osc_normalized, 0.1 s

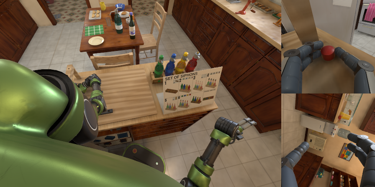R 513 -437 150, 64 -73 -24, 42 7 91, 80, tips 0 -49 145, 12 47 146, -12 48 146. L 219 686 29, -97 -1 -23, 4 98 -19, 25, tips 0 22 146, 12 -18 147, -12 -21 147. Base. Camera 95 32 786, 47 24 -85, 45 -89 0

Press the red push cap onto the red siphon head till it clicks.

[0.000, 0.000, 0.000, 0.000, 0.000, 0.000, -0.28, 0.000, 0.000, 0.000, 0.000, 0.000, 0.000, 0.000, 0.000, 0.000, 0.000, 0.000, 0.000, 0.000, 0.000, 0.000, 0.64, 0.000, 0.000, 0.000, 0.000, 0.010, 0.002, 0.000, 0.000, 0.000, 0.000, 0.000, 0.000]
